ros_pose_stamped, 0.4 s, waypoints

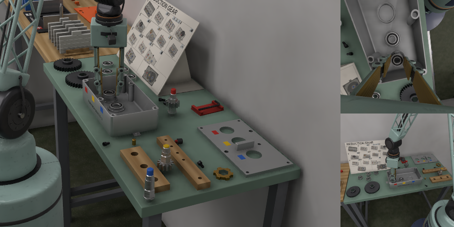R 341 -409 56, 0 0 -100, 34 94 0, 45. Base. Camera -1310 152 869, 80 -39 -46, -41 -91 5
pose: {position: {x: 0.3414, y: -0.4086, z: 0.0557}, orientation: {x: -0.175, y: -0.985, z: 0.000, w: 0.001}}
gripper: {position: 0.0452}
base: {forward: 0.0000, left: 0.0000, turn_left: 0.000}

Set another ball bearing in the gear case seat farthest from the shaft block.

pose: {position: {x: 0.3410, y: -0.4079, z: 0.0484}, orientation: {x: -0.175, y: -0.985, z: 0.001, w: 0.001}}
gripper: {position: 0.0359}
base: {forward: 0.0005, left: 0.0000, turn_left: 0.000}
